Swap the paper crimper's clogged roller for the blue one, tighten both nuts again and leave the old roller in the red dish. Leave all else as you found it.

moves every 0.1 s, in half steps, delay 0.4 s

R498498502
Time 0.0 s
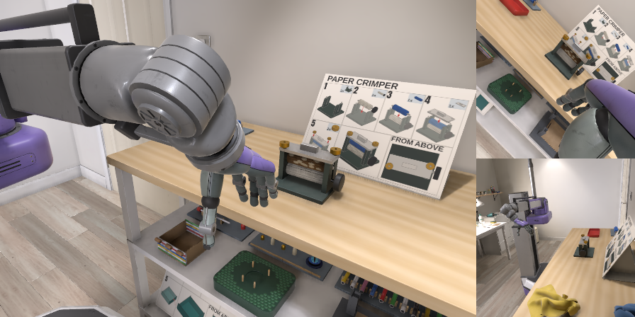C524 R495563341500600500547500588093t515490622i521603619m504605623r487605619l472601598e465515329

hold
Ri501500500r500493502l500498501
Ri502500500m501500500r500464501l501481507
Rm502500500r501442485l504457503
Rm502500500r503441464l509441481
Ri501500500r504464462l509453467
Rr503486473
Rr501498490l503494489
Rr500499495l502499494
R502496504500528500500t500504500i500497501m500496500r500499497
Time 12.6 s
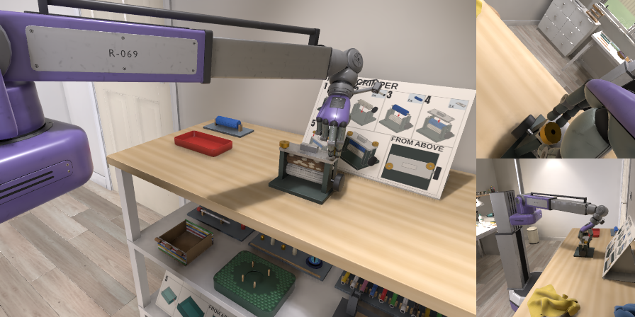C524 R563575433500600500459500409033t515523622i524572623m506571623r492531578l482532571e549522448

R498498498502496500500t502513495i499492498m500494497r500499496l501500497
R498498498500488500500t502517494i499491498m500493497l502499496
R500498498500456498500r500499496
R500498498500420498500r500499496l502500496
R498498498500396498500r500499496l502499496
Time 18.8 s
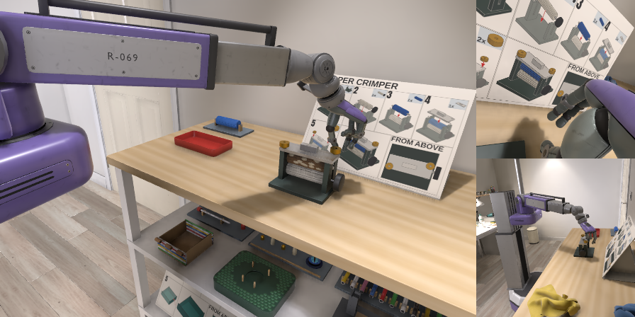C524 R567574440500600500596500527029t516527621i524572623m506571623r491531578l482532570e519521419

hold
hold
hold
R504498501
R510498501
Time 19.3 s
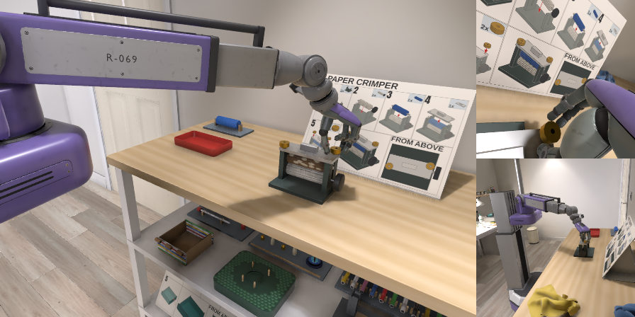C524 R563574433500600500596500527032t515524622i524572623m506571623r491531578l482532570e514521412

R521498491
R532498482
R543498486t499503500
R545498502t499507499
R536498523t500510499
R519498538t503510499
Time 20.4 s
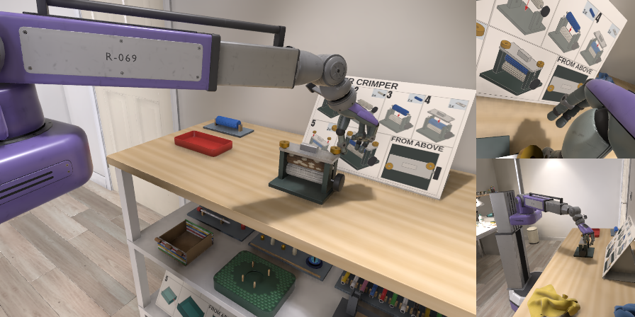C524 R573574434500600500596500527031t510525622i524572623m506571623r491531578l482532570e524521414

R479500463t498490502
R502500457t495489502
R523500461t490491502
R539498478t489497501
R546498500t490505499
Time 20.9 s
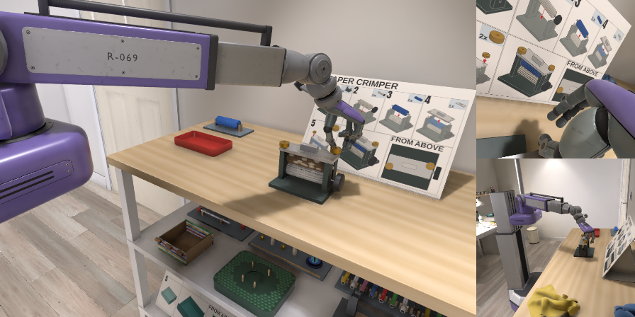C524 R566574438500600500596500527024t522533620i524572623m506571623r491531578l482532570e517521416

R539498523t494509499
R526498539t499511498
R501498548t503508499
R476498546t506505500
R457498528t506501500
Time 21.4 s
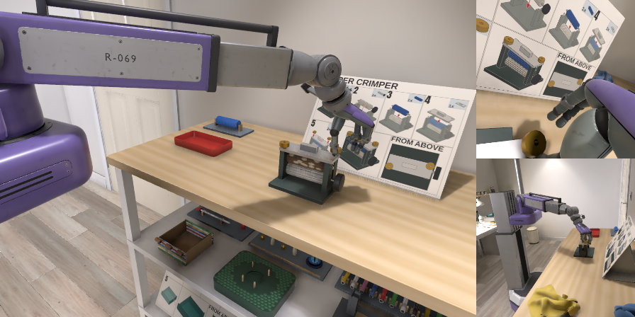C524 R571574431500600500596500527042t512514623i524572623m506571623r491531578l482532570e522521411

R450500503t505499501
R455500470t503498501
R464498446t501497501
R482498454
hold
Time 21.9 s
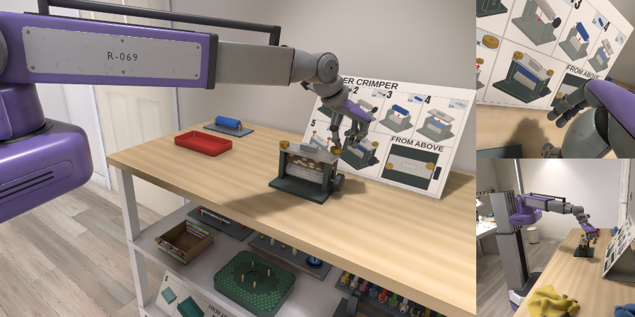C524 R570574441500600500596500527029t513527621i524572623m506571623r491531578l482532570e521521419

R499500496
hold
hold
R504498501
R510498501
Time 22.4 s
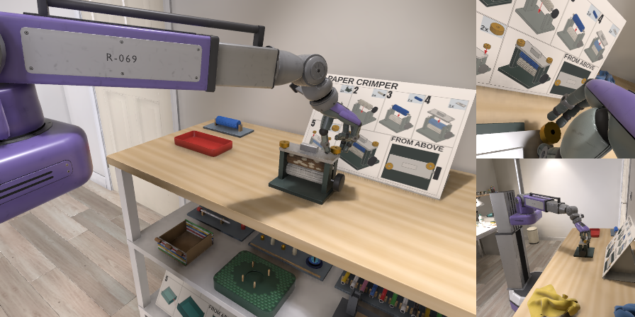C524 R563574433501600500596499526032t515524622i524572623m506571623r491531578l482532570e514521412

R521498491
R532498482
R543498486t500503499
R547498502t499507499
R540498525t501509498
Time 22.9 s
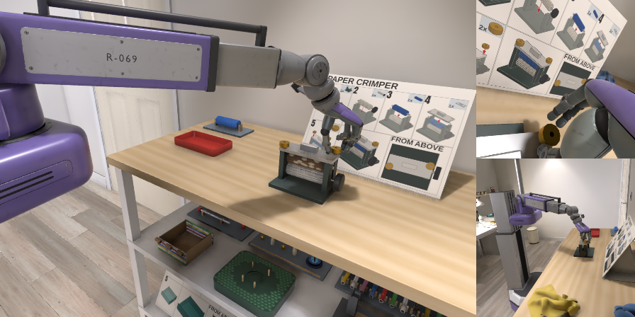C524 R564574433500600500596500527034t515523623i524572623m506571623r491531578l482532570e515521412

R524498539t503510498
R499498549t503505499
R476500546t503501500
R457500526t501498501
R452498503t500497501
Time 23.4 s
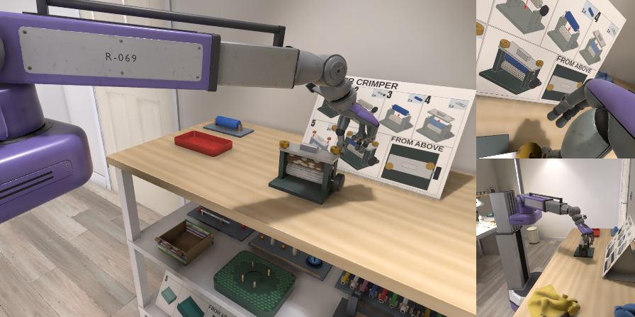C524 R573574434500600500596500527032t513524622i524572623m506571623r491531578l482532570e524521412

R455498468
R464498446
R480498454
R493498479t498500500
hold
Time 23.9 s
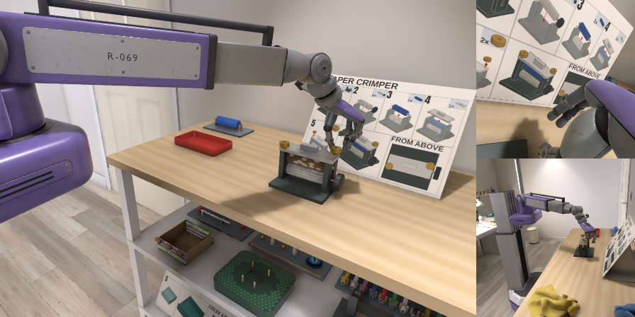C524 R566574440501600500596500527031t515525622i524572623m506571623r491531578l482532570e519521419

hold
hold
R500498500500510500500
R500498498500526500500
R500500500500554500500
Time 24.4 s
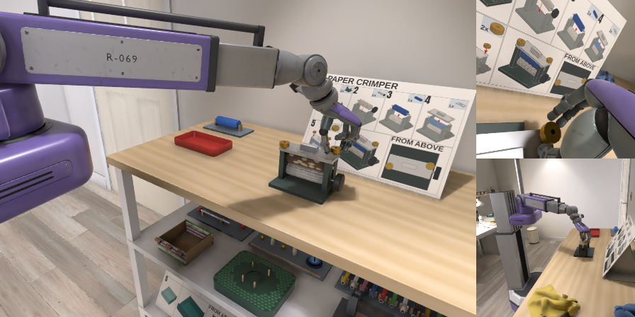C524 R563574433500600500596500527032t515524622i524572623m506571623r491531578l482532570e514521412

R498500498500580500500
R500498500500594500500
R500496500500598500500
R500498500498600500500
R500498500498594500500
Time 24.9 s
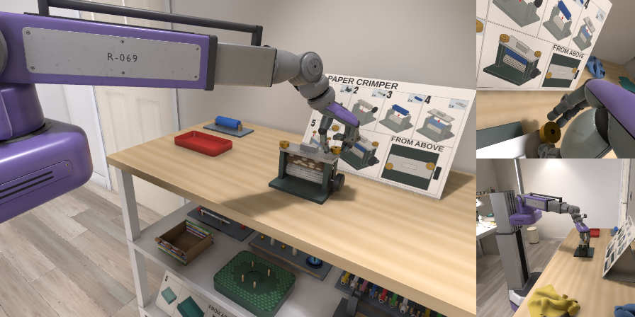C524 R563574433500600500600500502032t515524622i524572623m506571623r491531578l482532570e513521416

R500498500498562500500
R500498500498528500500
hold
hold
R498500498t500502500i500495500m500497500
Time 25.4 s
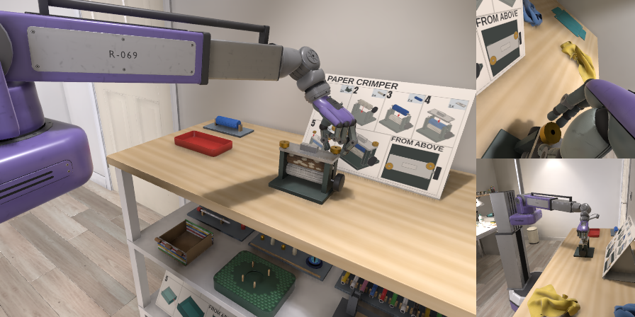C524 R563574433501600501571500430032t515524622i524572623m506571623r491531578l482532570e518521435

R498502498t500506500i500492500m500494500
R498502498500498500500i500492500m500494500
Rt500505500m500495500
R500498498500496500500t501504499m500498499r500500499
R500498498500488500500t501510497i499494499m500496498r500499497l501499498
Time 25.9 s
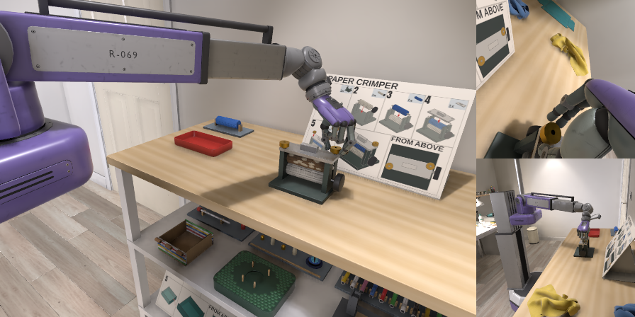C524 R563574433500600500566500425029t515525622i524569623m506569623r491531578l482532570e520521438

R500498500500454500500t502515494i499491498m500494497r500499496l502499496
R498498500500416500500t501511496i499494498m500496498r500499496
R498498498500392500500i499494499r500499496l502499496
R498498498500386500500t501511496i499493498r500499496l501499496
R500498498502386500500t501512496i499491498m500494498r500499496l501499496
